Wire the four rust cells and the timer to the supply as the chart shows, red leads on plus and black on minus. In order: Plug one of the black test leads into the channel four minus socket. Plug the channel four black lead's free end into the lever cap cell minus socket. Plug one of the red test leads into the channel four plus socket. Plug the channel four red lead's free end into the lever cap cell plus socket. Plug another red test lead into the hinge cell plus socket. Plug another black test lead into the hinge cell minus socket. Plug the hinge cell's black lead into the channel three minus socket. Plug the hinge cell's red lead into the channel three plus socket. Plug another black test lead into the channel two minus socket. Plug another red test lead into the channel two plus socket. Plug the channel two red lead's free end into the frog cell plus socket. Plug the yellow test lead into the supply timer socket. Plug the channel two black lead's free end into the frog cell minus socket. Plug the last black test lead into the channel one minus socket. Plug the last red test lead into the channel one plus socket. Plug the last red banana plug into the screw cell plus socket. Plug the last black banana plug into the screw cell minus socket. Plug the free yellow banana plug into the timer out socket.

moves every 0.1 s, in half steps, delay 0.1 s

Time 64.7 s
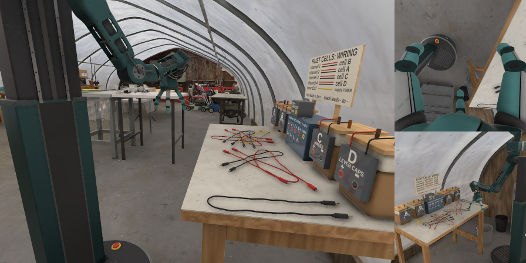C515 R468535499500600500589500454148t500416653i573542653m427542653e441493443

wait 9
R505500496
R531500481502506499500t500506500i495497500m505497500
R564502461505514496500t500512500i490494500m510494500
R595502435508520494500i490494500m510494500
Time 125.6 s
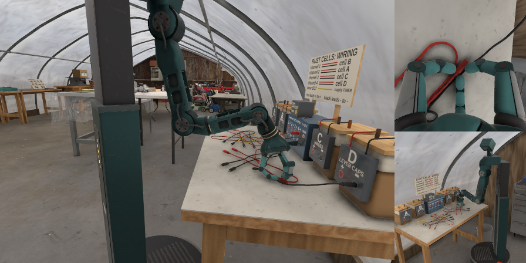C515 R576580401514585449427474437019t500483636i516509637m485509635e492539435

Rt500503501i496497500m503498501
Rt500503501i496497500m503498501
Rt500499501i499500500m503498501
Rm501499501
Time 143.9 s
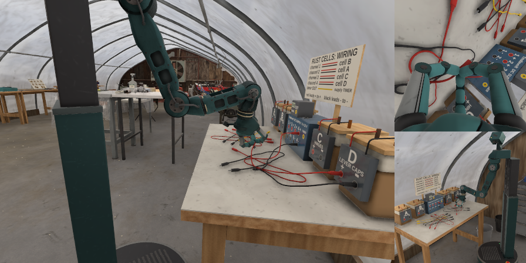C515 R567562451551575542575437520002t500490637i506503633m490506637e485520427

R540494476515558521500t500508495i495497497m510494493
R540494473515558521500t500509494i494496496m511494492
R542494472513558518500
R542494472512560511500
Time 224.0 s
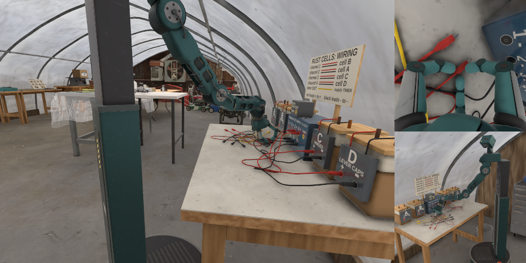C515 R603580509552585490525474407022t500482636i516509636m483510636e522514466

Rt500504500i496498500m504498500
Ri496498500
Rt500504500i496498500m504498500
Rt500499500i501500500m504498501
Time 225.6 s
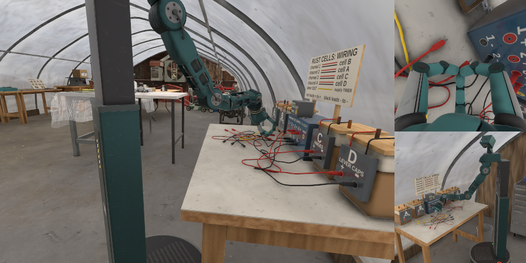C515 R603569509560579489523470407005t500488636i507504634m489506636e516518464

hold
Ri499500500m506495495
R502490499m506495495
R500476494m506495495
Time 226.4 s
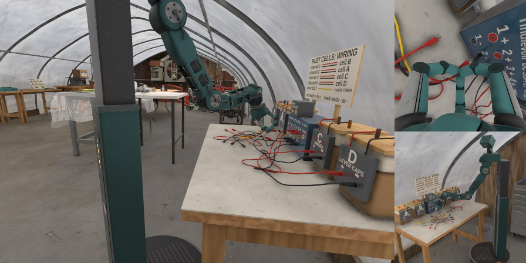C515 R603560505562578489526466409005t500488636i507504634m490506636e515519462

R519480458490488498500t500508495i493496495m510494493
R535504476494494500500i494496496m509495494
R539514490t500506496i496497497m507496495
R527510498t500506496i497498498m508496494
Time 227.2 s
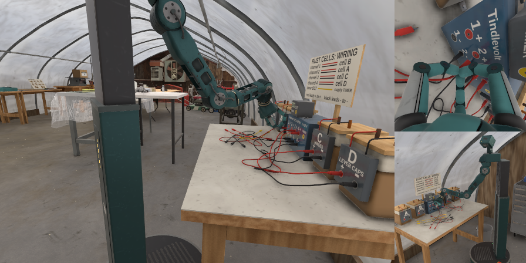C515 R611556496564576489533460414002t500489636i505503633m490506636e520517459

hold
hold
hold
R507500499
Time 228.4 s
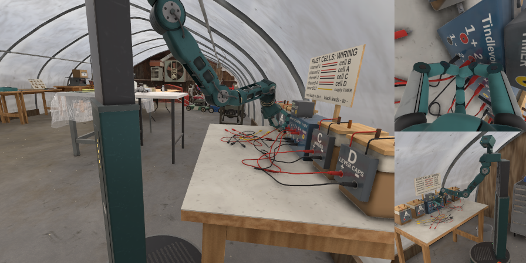C515 R615557496564576490533460414002t500489636i505503633m490506636e524514460

R523498496t500508495i495497497m510494493
R523498496i494497496m510494492
R526496496
R527498495
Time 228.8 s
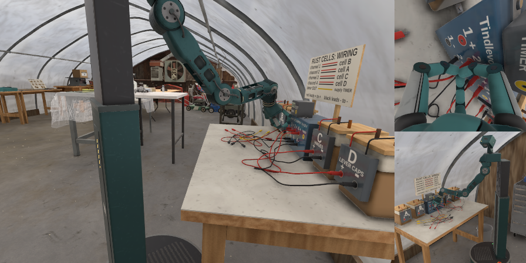C515 R617557495564576490533460414002t500489636i504503633m490506636e526513460

R530498495
hold
hold
R514500498
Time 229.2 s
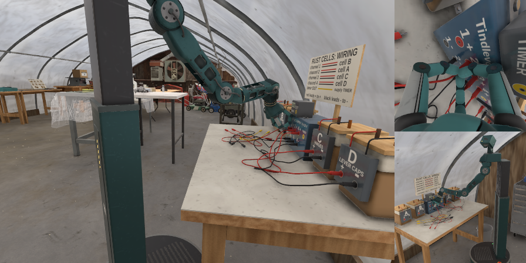C515 R618557495564576490534460415002t500489636i504502632m490506635e528512461

R504500499
R497500500
R490500501
R490500501
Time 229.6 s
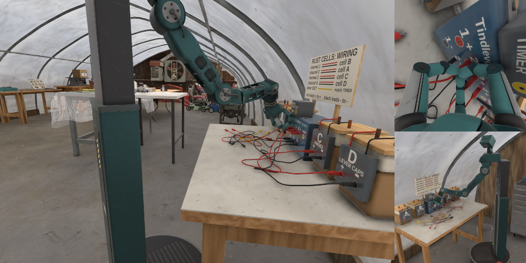C515 R618556495564576490533460414002t500489637i504502633m490506636e526513460

Rt500506496i497498499m508495495
R494500502t500507495i496498498m509495494
Rt500508495i495497497m510494493
Rt500508494i494497495m510494492
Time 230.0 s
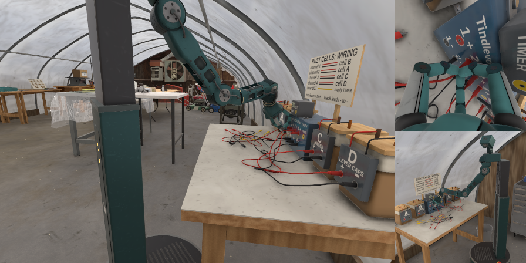C515 R617556495565576489533460414002t500489637i505503634m490505637e525514460

Rt500504496i499499498m506497495
R497500500t500496498i507504501m498501498
Rt500490500i513507503m492505500
Rt500489501i512507503m490506501
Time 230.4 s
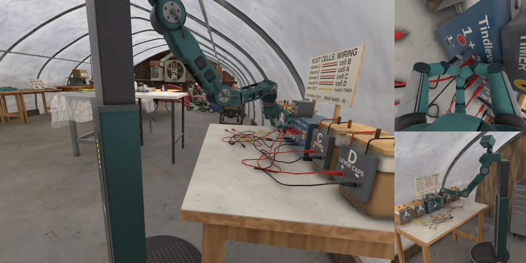C515 R616557495564576490533460414004t500488635i507504634m491505635e525514460

Rm492505501
Rt500497500m497502500
hold
R500496500
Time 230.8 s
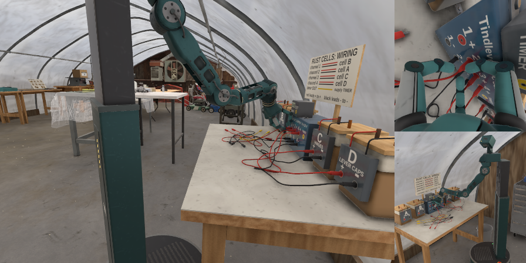C515 R616556495564576490533460414025t500479636i517510636m482510636e525514460

R488478505
R473458515
R460438537503510503500
R454424560505520509500
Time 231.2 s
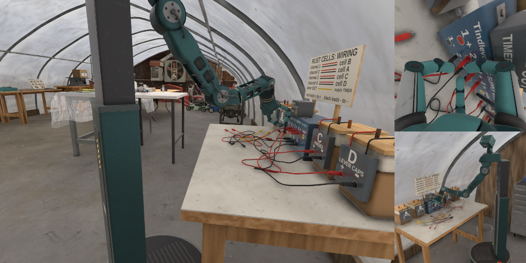C515 R613550498564576489532461414025t500479636i518510636m482510636e523515461

R454420579508528512500
R455424586512532514500
R458432583512528511500
R463442574509524508500
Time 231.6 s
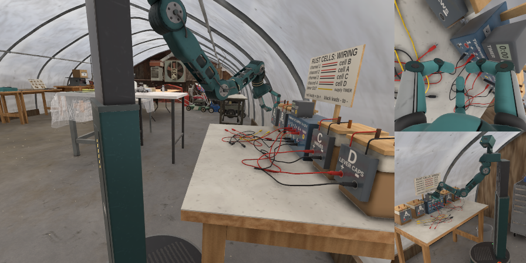C515 R602533515554582483516469406025t500479636i518510636m482510636e524509472

R471456556505516506500
R483470538504508505500
R493486519503504503500
hold
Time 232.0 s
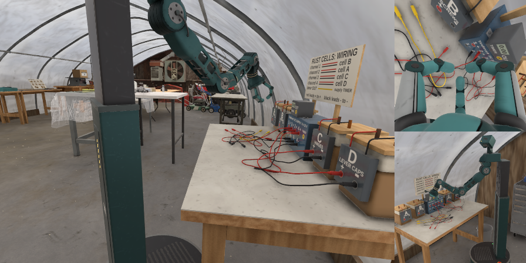C515 R596525526549585480508474404025t500479636i518510636m482510636e525502481

hold
R499500498
hold
R500502500
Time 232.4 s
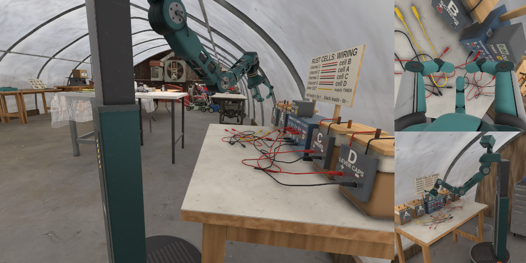C515 R596524526549585480507474404025t500479636i518510636m482510636e525502482

R500508500e500508500
R500518500e500518500
R500528500e500530500
R500538500e500540500
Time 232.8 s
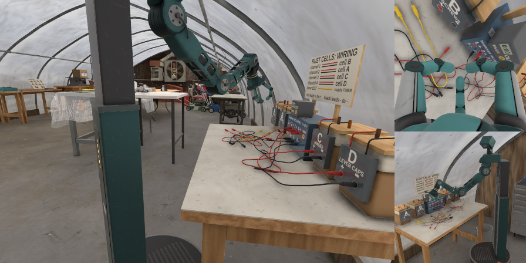C515 R596527526549585480507474404025t500479636i518510636m482510636e525504482

R500548500e499546498
R500554500e496548498
R500548500e499544498
R500544500e499542498
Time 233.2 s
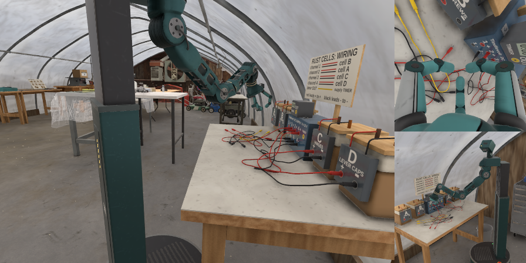C515 R596538526549585480507474404025t500479636i518510636m482510636e525513482

R500538500e500540500
R500538500e500540500
R501538502e500540500
R500540500e500540500
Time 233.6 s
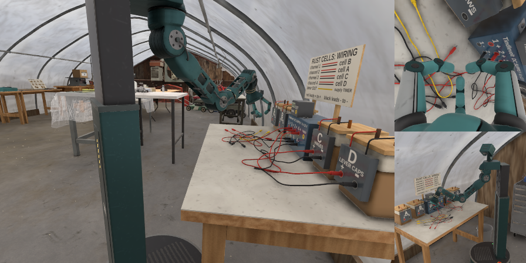C515 R596547526549585480507474404025t500479636i518510636m482510636e525522482

R500540500e500542500
R500540500e500542500
R500542500e500544500
R500544500e499544498
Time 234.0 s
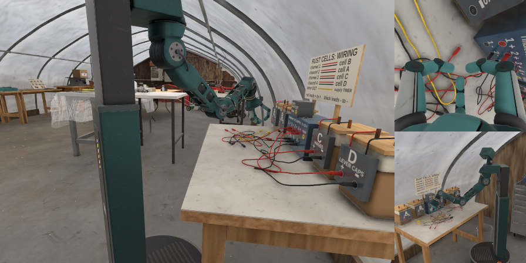C515 R596557526549585481507474404025t500479636i518510636m482510636e525532482

R500542500e499542498
R500536500e500540500
R500524500e503534503
R500510500
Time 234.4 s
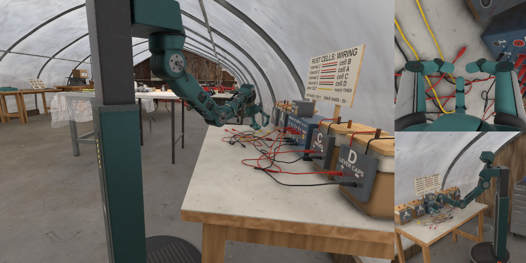C515 R596565526549585480507474404025t500479636i518510636m482510636e525541482

hold
hold
hold
hold
R500510500
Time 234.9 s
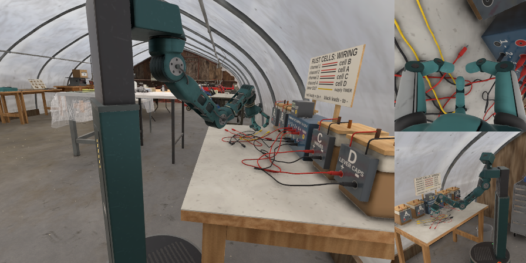C515 R596566526549585481507474404025t500479636i518510636m482510636e525543482

R500518500
R502522499499500498500
R502522499
R500516500
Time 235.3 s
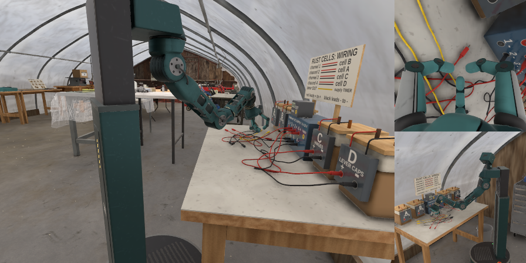C515 R596569526549585480507473404025t500479636i518510636m482510636e525544481

R500508500
hold
hold
hold
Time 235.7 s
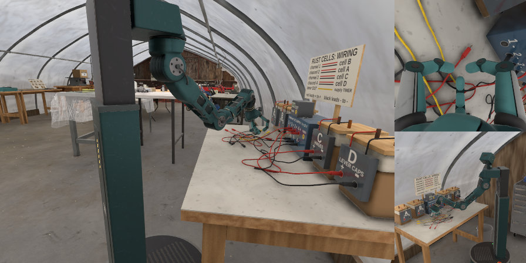C515 R597571526549585480507473404025t500479636i518510636m482510636e524545481

R518512493502498499500
R536524487502494499500
R544528484500492500500
R540524485500494500500
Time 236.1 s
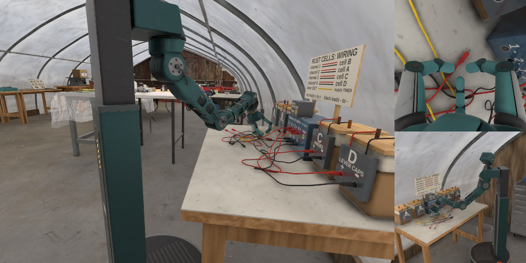C515 R602574524550585482510473404025t500479636i518510636m482510636e526545479

R523522491500496500500
R506520498
R500518500
R500516500
